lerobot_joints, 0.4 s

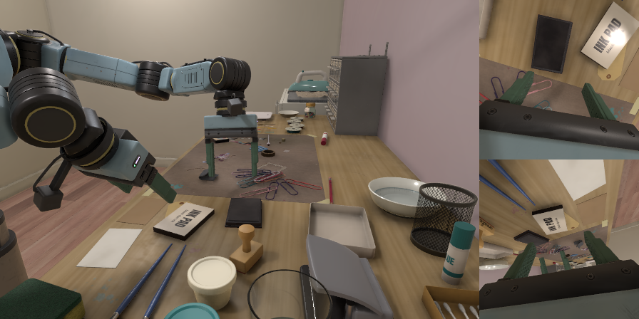R joints 80 22 -85 78 -76 56 -39, 527 28 101, 4 64 -76, -100 7 0, 82. L joints 72 31 -63 62 77 -86 -48, 600 225 71, 11 -23 -97, -96 -27 -4, 84. Torso joints 175. Camera 843 -338 312, -35 88 -33, 93 37 -2
{"right_j1.pos": 79.5, "right_j2.pos": 22.3, "right_j3.pos": -84.9, "right_j4.pos": 77.8, "right_j5.pos": -75.8, "right_j6.pos": 55.6, "right_j7.pos": -38.7, "right_grip.pos": 75, "left_j1.pos": 71.7, "left_j2.pos": 30.7, "left_j3.pos": -63.0, "left_j4.pos": 62.2, "left_j5.pos": 77.2, "left_j6.pos": -85.8, "left_j7.pos": -47.7, "left_grip.pos": 76, "t1.pos": 175.4}

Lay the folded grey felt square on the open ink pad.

{"right_j1.pos": 83.2, "right_j2.pos": 36.0, "right_j3.pos": -82.7, "right_j4.pos": 94.4, "right_j5.pos": -73.9, "right_j6.pos": 59.1, "right_j7.pos": -34.1, "right_grip.pos": 75, "left_j1.pos": 68.7, "left_j2.pos": 45.7, "left_j3.pos": -65.2, "left_j4.pos": 88.0, "left_j5.pos": 73.4, "left_j6.pos": -90.8, "left_j7.pos": -41.9, "left_grip.pos": 76, "t1.pos": 176.0}
